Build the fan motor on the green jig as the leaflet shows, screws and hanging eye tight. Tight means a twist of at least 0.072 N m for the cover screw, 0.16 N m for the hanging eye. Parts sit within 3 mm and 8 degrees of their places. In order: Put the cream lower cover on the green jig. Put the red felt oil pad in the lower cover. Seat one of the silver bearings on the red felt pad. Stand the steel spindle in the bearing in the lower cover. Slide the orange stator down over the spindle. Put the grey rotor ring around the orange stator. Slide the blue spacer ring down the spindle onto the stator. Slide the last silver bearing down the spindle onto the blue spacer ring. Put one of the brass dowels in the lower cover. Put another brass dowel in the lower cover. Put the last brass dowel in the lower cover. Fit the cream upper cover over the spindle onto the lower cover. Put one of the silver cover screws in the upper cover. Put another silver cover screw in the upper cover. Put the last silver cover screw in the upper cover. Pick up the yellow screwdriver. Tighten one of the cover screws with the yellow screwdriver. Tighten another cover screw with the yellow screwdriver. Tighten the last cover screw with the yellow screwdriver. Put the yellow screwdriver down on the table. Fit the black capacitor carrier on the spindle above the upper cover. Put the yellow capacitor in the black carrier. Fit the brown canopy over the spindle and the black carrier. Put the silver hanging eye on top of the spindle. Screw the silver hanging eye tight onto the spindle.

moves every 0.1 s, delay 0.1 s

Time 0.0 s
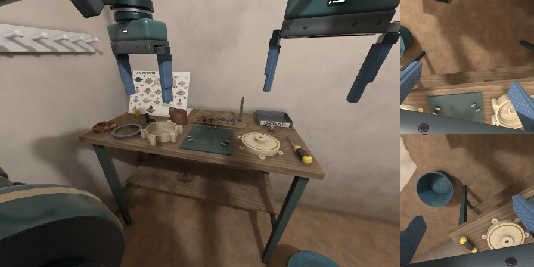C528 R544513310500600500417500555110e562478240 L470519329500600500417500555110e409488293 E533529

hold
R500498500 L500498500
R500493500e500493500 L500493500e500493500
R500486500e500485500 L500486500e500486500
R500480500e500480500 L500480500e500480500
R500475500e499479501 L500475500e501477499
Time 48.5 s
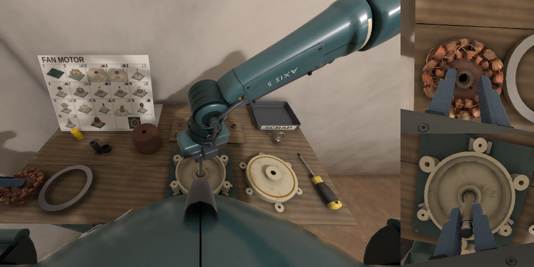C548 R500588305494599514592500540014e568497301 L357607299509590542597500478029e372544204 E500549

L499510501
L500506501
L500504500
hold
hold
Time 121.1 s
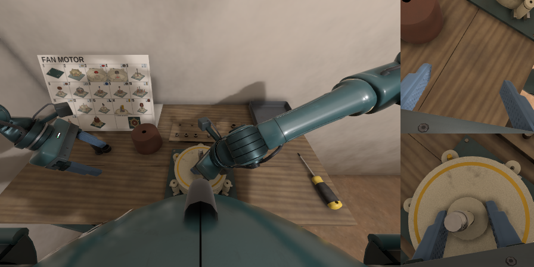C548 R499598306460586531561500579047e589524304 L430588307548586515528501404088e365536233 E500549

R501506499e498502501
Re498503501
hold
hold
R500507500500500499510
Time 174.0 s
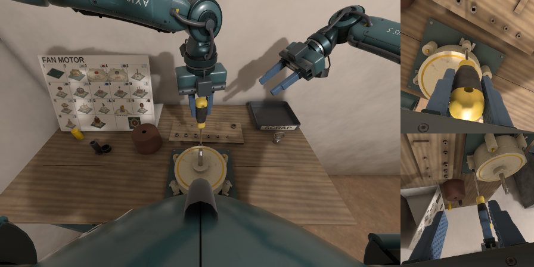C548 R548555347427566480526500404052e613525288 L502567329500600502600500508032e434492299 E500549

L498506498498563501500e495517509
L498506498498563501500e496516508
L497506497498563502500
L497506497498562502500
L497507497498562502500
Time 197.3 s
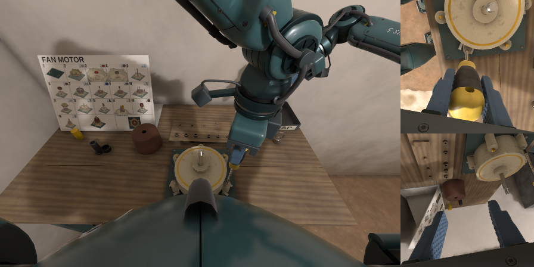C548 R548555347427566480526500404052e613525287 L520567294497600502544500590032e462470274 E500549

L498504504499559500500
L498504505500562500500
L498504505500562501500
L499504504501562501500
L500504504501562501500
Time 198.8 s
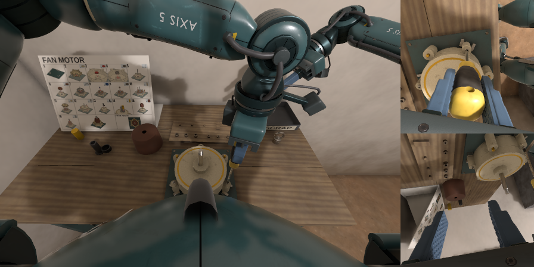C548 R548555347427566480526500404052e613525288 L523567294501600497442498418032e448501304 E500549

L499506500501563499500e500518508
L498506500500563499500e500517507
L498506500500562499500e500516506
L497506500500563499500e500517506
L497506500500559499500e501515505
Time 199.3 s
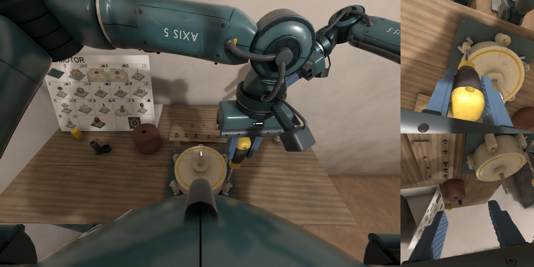C548 R548555347427566480526500404052e613525288 L523567293499600497400499505032e448507307 E500549

L497506500500538500500
hold
L499506501500503501500
L499506501
hold
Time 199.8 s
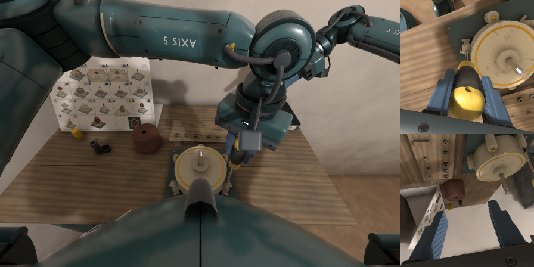C548 R548555347427566480526500404052e613525288 L522567293498600498418499557032e448511308 E500549

L499505500500499501500
L499500500500495501500
L500495501500487501500
L501494501501469501500
L502496501501450501500
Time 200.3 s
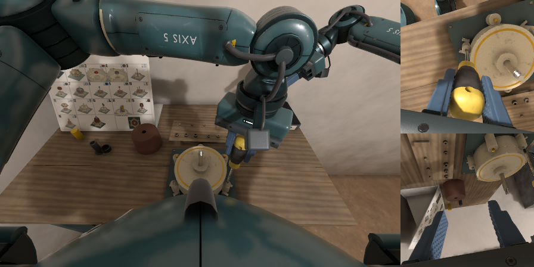C548 R548555347427566480526500404052e613525287 L522565293498600498407499538032e448509307 E500549

L502499502501441500500
L502499503501439500500e498482493
L501499503501440500500
L501499503501440500500
L500500503501440500500
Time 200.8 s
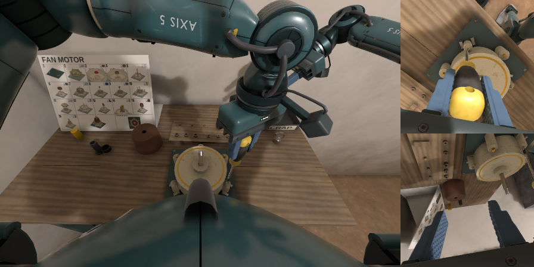C548 R548555347427566480526500404052e613525287 L523565294501600498423499436032e447501304 E500549

L500500503501439501500
L499499502501440501500e502479488
L499499502501440500500
L498499501502440500500
L498499501501440500500
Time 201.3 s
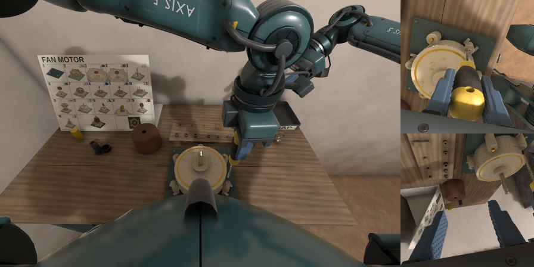C548 R548555347427566480526500404052e613525287 L522565296502600501523501403032e448490298 E500549

L498500500501440500500e506478483
L497500500500439501500
L497499499500440501500
L498499499501440500500
L499499498501440500500e513478475
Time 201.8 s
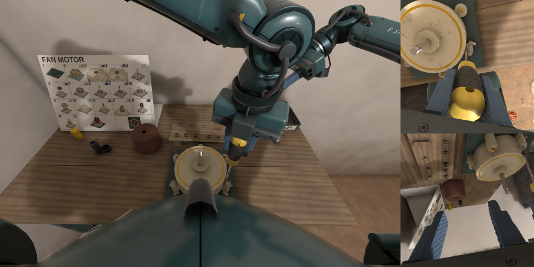C548 R548555347427566480526500404052e613525287 L521565295500600503597501476032e451479289 E500549

L499499497501440500500
L499499497500439501500
L500500496500440501500
L501499497500440500500e513489481
L501499497501444500500e510492485
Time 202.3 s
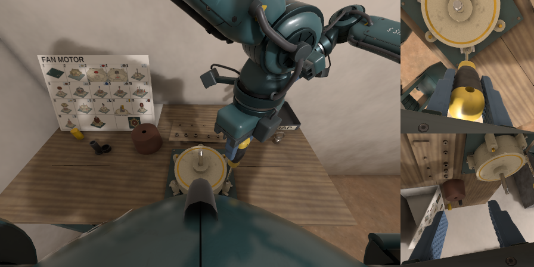C548 R548555347427566480526500404052e613525287 L520565294497600502565501576032e459470276 E500549

L500500498500464500500
L500500499500487500500
hold
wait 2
L500500501500500500500
L500504501
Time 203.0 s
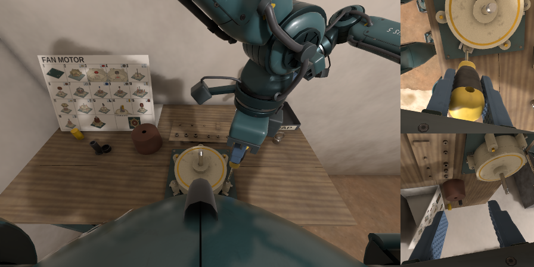C548 R548555347427566480526500404052e613525287 L520565293497600501538500593032e461469273 E500549

L499509501500504500500
L499508502500525500500
L499503503500547500500
L499501505500559500500
L499501505500561500500
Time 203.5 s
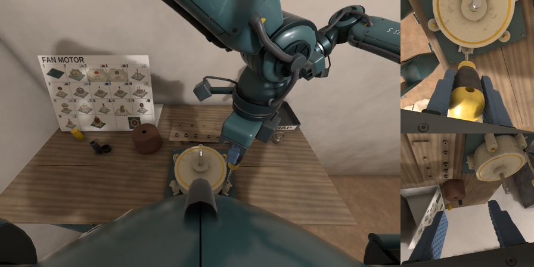C548 R548555347427566480526500404052e613525287 L520568294498600502575500566032e457474282 E500549

L499502505500561500500
L500502505501562501500
L500502505502562501500
L501502505502562500500
L501502505502561500500e495519515
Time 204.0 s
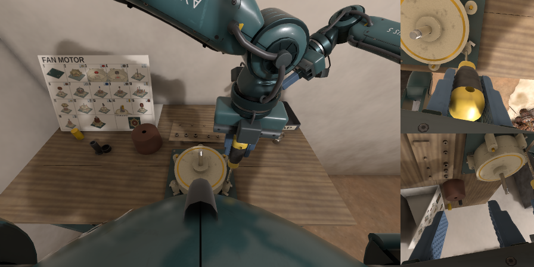C548 R548555347427566480526500404052e613525287 L521567295501600501596500472032e451483293 E500549

L502503504502562500500e498518513
L502503503503562500500e499518513
L502503503503562500500
L501503503503562499500
L501503502502562499500e500517509
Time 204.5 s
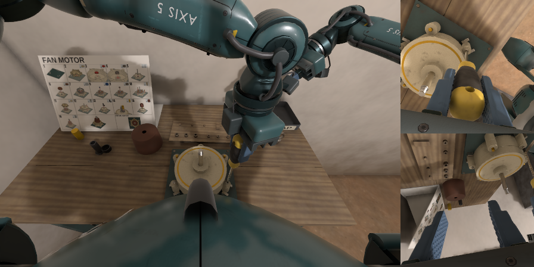C548 R548555347427566480526500404052e613525288 L523567295501600498517498401032e448495301 E500549

L501504501503562499500
L501504500503562499500
L500504500502562498500
L499504500501561498500e499515506
L498504500501561498500e500513505
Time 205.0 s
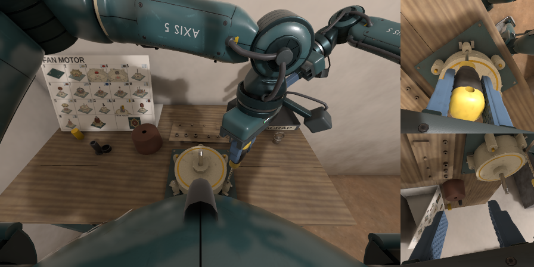C548 R548556347427566480526500404052e613525287 L523567294499600496412498452032e448506306 E500549

L498504499501562498500e501512504
L497504499500563499500
L497504500500558499500
L498504500500536500500
L498504501500514500500
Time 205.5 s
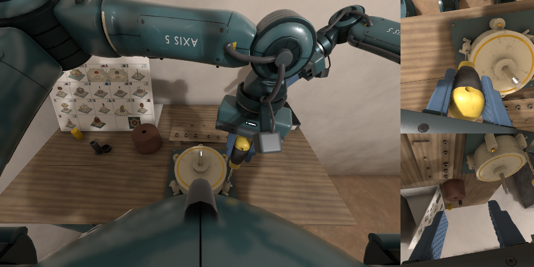C548 R548555347427566480526500404052e613525287 L522567293498600498415500553032e448512308 E500549

hold
hold
L500499500501495501500
L501495500501487501500
L503494500501468501500
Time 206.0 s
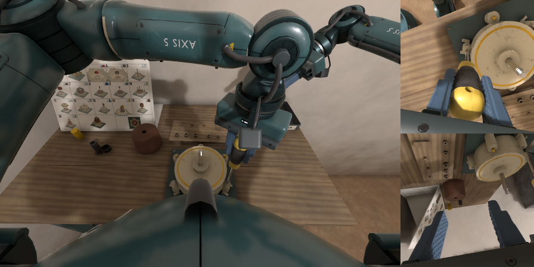C548 R548555347427566480526500404052e613525287 L522567293498600498417500555032e448512308 E500549

L504497500502451501500e503485495
L504499502501442501500e501483494
L504499503501440500500e500483494
L503499504501440500500e499484494
L501499504501439500500
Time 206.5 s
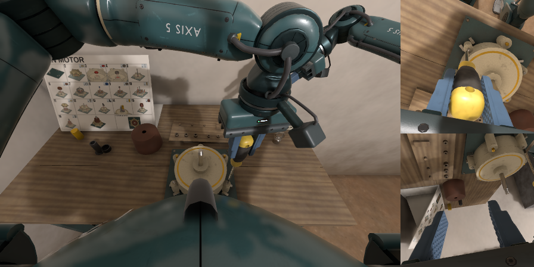C548 R548556347427566480526500404052e613525287 L524566294500600498406499465032e449503305 E500549

L500500504501439500500
L500500504501440500500
L499499503501440500500
L498499503501439501500e501478487
L497499503501440501500
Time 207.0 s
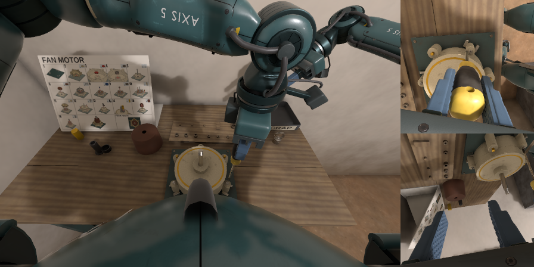C548 R548556347427566480526500404052e613525287 L524566296502600500490500401032e448494301 E500549

L497499502501440501500
L496500501501440500500
L496500500501439500500
L496499499501440500500e507477480
L497499498501440501500
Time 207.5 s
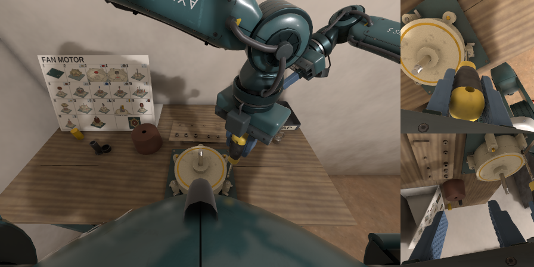C548 R548555347427566480526500404052e613525287 L522566297501600502578501437032e449485294 E500549

L497499497501440501500
L498499497500440500500
L499499496500439500500
L500499495500440500500
L501499495501440501500
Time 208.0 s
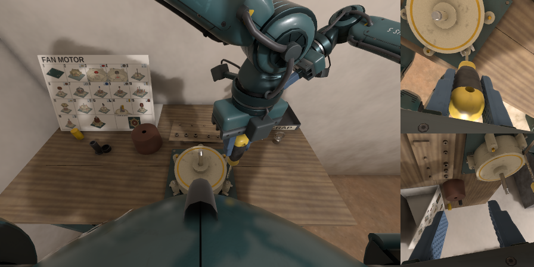C548 R548555347427566480526500404052e613525287 L520565295498600503591501541032e455475283 E500549

L501500496500444501500
L501504497500464500500
L500508499500490499500
L498507502500523500500
L498503504500548500500
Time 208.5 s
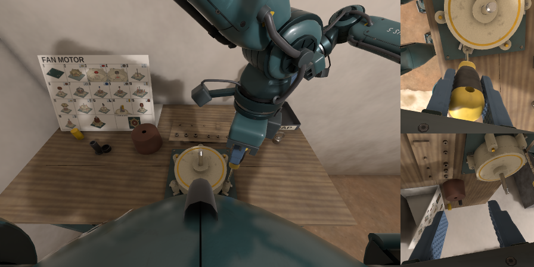C548 R548555347427566480526500404052e613525287 L520567294497600501539500592032e462470274 E500549

L499501506500559500500
L499502506500562500500
L500502506501562500500e488517523
L501502506501562500500e490517520
L502502506502561500500
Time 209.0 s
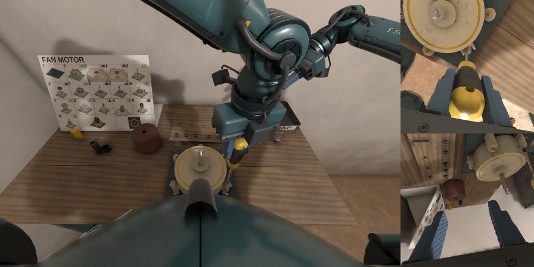C548 R548555347427566480526500404052e613525287 L521568295500600501600500505032e453480289 E500549

L502502506502562500500
L502503505503562500500
L502503504503562499500
L503503504503562499500e497518513
L503503503503563499500e499517511
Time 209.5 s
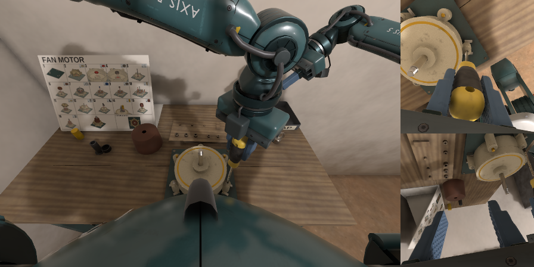C548 R548555347427566480526500404052e613525288 L523567296501600499558498419032e449490298 E500549

L503503502503562499500
L502504502503562498500
L502504501502562498500
L501504500502562498500e500515507
L501504500502562497500e500514506
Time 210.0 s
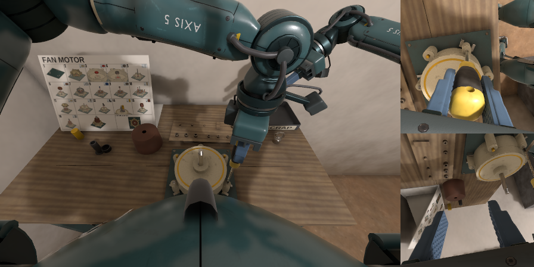C548 R548555347427566480526500404052e613525288 L524567294500600496442497418032e449502305 E500549

L500504499501562497500e500514506
L499504499501562497500
L498505499501563497500
L497505500500562498500
L497505500499558498500
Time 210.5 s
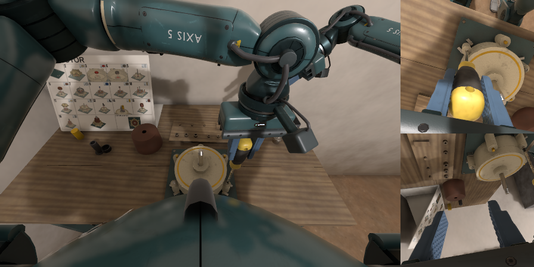C548 R548555347427566480526500404052e613525288 L523567293498600497401498517032e449510308 E500549

L498505501500537499500
L499505500500515500500e500503501
L500505501500503500500e500500500
Le499499500
hold
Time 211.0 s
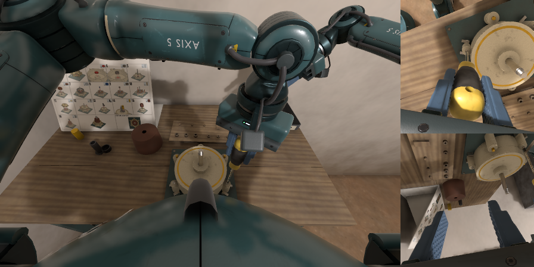C548 R548555347427566480526500404052e613525287 L522567293497600498418499558032e449511308 E500549

hold
L500500500501495500500
L501495500501487500500
L502494501501468500500
L503496502501450500500
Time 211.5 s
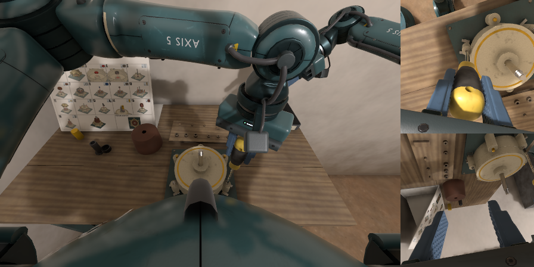C548 R548556347427566480526500404052e613525287 L523566292498600498411499546032e449509307 E500549

L504499503501442500500
L503499503501440500500
L502500503501440500500e500483493
L501500504502440500500
L501499504501440501500
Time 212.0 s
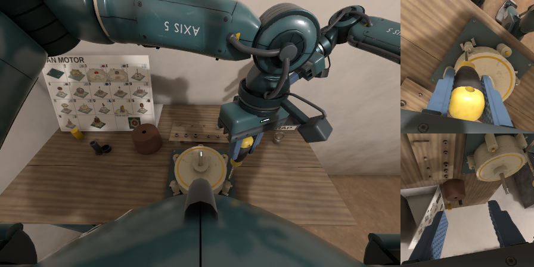C548 R548556347427566480526500404052e613525287 L524566294501600498417499445032e448501304 E500549

L500499504501440500500
L499499504501439500500e500480489
L498500503501439500500e501479487
L497499502501439500500
L497499502501440501500
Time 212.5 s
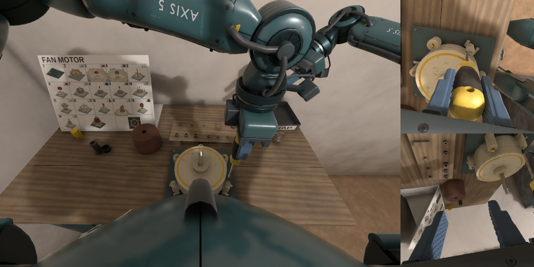C548 R548555347427566480526500404052e613525287 L524566296502600500501500400032e449493300 E500549

L496499502501440501500
L497500500501439500500e506477482
L496499499501440500500
L496499498500440500500
L497499497500440500500
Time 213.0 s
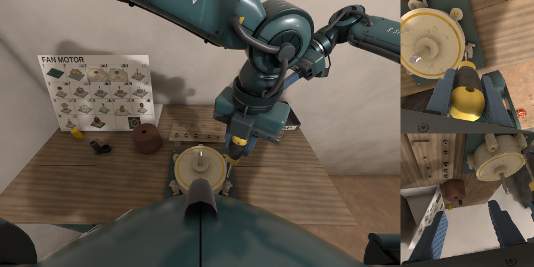C548 R548555347427566480526500404052e613525287 L522566297500600503590501456032e451482291 E500549

L498500497501440501500
L499500496501440501500e516480473
L500499496500439500500e517481472
L500499495500440500500e516485474
L500500496500444500500e511492484
